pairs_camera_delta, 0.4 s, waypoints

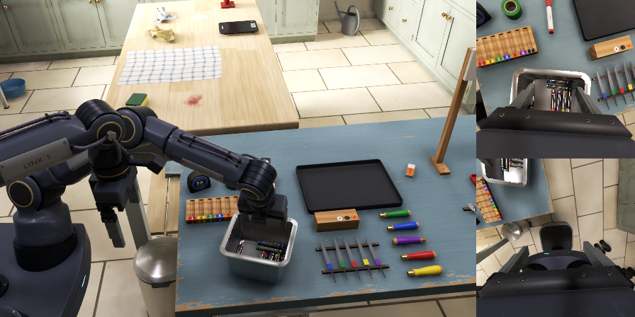R -221 119 850, 4 79 61, -5 61 -79, 110. L 72 158 1104, 14 51 85, 96 13 -24, 82. Camera 928, -4 -79 -61

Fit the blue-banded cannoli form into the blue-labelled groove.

R: position x=+0 y=+0 z=+0 | L: position x=+12 y=+74 z=+73
